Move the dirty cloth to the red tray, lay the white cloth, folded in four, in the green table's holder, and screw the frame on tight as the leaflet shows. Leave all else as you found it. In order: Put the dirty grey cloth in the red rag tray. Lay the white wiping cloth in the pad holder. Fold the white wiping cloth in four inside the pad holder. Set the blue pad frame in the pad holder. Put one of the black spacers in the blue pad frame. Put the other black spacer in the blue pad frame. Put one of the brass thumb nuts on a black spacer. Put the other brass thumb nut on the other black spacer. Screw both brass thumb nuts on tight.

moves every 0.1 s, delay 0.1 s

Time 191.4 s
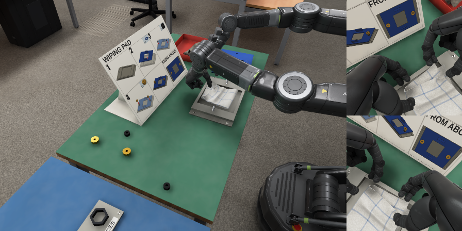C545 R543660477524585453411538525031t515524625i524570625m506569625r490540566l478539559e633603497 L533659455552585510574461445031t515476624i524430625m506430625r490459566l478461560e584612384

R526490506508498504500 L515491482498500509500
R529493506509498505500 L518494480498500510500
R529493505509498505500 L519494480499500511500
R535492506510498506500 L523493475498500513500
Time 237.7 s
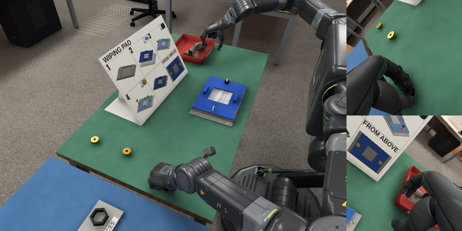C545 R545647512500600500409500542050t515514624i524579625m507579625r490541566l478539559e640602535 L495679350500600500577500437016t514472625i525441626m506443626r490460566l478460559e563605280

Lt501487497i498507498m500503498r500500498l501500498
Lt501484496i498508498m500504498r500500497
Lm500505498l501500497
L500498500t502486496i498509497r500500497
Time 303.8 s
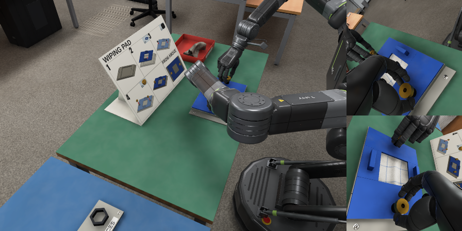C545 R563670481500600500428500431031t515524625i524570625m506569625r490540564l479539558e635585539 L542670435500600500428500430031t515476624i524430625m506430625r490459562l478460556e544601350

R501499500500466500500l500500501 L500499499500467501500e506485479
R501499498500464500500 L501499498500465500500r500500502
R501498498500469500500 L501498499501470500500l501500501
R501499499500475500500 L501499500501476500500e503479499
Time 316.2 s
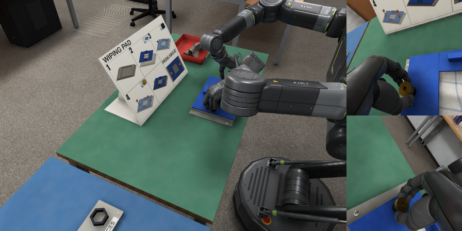C545 R563670481500600501600500509021t514529624i524565625m506565625r490540565l479539559e601601511 L542670435500600500600500509021t515470624i524434625m506435625r491460564l479461558e543597368

R501499499500552500500r500500497 L501498500500552500500r500500497l501499497e505490453
R502499499500552500500i497480493r500500497l500500498e521504527 L501498500500553501500
R502499499499551501500t506538482r500500497l500500498 L501498500501551501500r499500497l500500498
R502499499499548501500r500500497l500500498 L502498500501548500500r499500497l500500498e509488470
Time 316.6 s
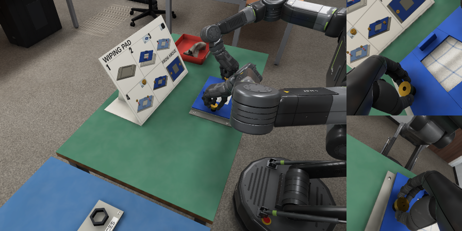C545 R562670482500600501578500438019t514530624i525565625m505564624r490540562l479540556e607604520 L542670435500600499578500438020t515470624i524435625m506435625r491460561l479460554e544593350

R502499499499539500500 L502498501500539500500
R502499499499528500500r500501497l500501498e519498516 L502498501500529500500
R502499499499522501500 L502498501501523499500r500499498l500499499e502478506
R502499498500520501500 L502499501501521499500
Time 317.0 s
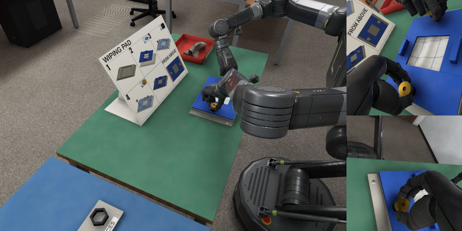C545 R563670482501600500536500407019t513530624i525564625m505564624r490541558l478541553e618604531 L542670435500600499536499407020t515470624i524435625m505435625r490460558l479460553e547587342

R502499498500520501500t508539482r500501498l500501498 L502498501500520500500
R501499498500520501500e509500507 L502498501500520501500r500499499l500499499e499497504
R501499498500520501500 L502498501500520501500e497519492
R502499498500520501500i496480492r500502499 L502498501500521500500e496532487
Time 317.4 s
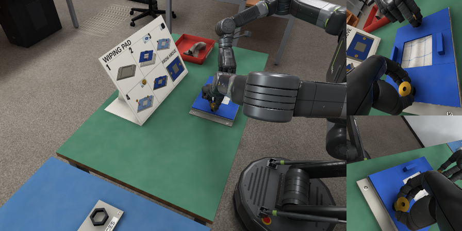C545 R563670482500600500506500400019t514530624i525564625m505563624r490542556l478542551e625603536 L541670435499600500507500400020t515470624i524435625m505436625r490459557l478459551e548580345

R502499498500520501500 L502498501500521499500m500517493r500498499e496537490
R501499498500519500500e512492507 L502498501500521499500e497535494
R501499498500524500500 L503498501500525500500e497537498
R501499498500532501500 L503498501500532500500
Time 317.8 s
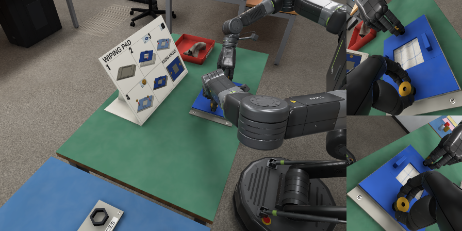C545 R563670482501600500476501403019t514529624i525564625m505563624r490543556l478542551e631601539 L541670435499600499476499403020t516470624i524435625m506436625r490457556l478458551e547594341

R501499498500536501500e512476504 L503498500500537499500
R501499498500533501500 L503498501500534499500
R501499498500526501500e498465493 L503498500500528499500
R501499498501522501500e495467490 L503498500500524499500t501462482
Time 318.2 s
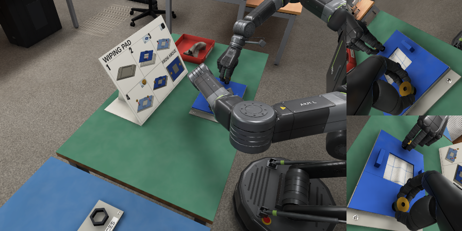C545 R563670482501600500433500426019t513529624i525564625m505563624r490543556l478542551e636591541 L541670435499600500434500425020t518470624i524435625m506437625r490457556l478458551e545604346

R501499498501521501500e495479493 L503499500500523499500
R501499498500521500500e500498501 L504499500499523499500
R501500498500525500500t510539481m500485493 L504498500499526500500
R501500498501530501500e507537511 L503498499499531500500t499463482m500515493
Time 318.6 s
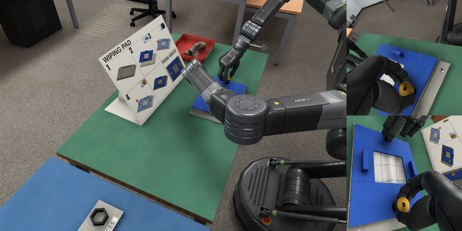C545 R563670482501600499413501451019t511530624i525563625m506564625r490543556l478542551e635583539 L541670435500600501413500450019t518470624i524435625m506437625r490457556l478458551e543606354

R500499498501533501500e505548510 L503499499499534500500
R500499500501533501500t514539481m499483492 L503499499499534500500
R499499500501532501500 L503499498499533500500t495463482e500498531
R499499499501523501500t516539481i495481492 L503499499499523499500
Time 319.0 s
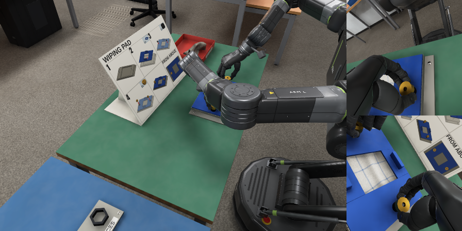C545 R563670481501600500400501496019t509530624i525563625m507565625r490543556l478542551e636597542 L541670435499600501400499496018t522470624i523436625m505437625r490457556l478458551e543607366

R499498500501511501500 L502498499499511499500
Lt491464482i498519493
Rt519539481
Rt517536485i497483494m499484493 Lt495466485i498517494m500513494
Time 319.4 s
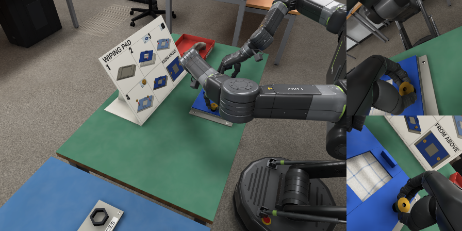C545 R563670481500600500401500510019t508530624i524562625m506565625r490543556l478542551e633600540 L541670435500600501401500510018t522469624i523436625m505437625r490457556l478458551e543607372

Rt509517495i498492497m500492497 Lt495484495i499508498m500506498
R500499500500500500500t499500500i499500500m501500500 L503499499499500500500t500501500i499500500m501500500
R500499500500498500500t500499500i500501500m500501500 L503499499499498500500i500499500m500499500
R500499501500495500500t500499500i500502500m499502500 L502499499500495500500t499501500i500498500m500498500
R501499500501487500500t501499500i500502500m499502500 L501499499500488500500t499500500i500497500m500497500e500498490
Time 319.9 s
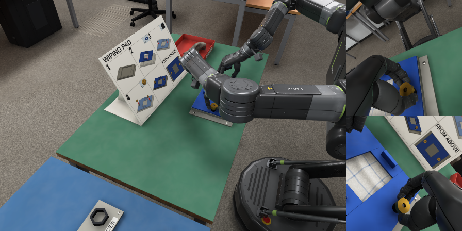C545 R563670481500600500400500509023t507527624i524564625m507566625r490543556l478542551e633600541 L542670435500600500400500509022t523472624i523435625m506437625r490457556l478458551e543607372

R501499499501478500500t501497499i500504500m500504500 L501499500500479500500t499502500i500496500m500496500
R501499499500470500500t504494500i500506500m500504500r500498504l501498504 L501498499500470500500t495504500m500496500r500502504l500500503
R501499500499466500500t505496500i500504500m500502500l500499503 L501499499500466500500t493504499m500497500l500501503e501498468
R500498499499468500500t505499500r500498507l501498506 L501499499500468500500t493502499m501498500r500502507l501502506
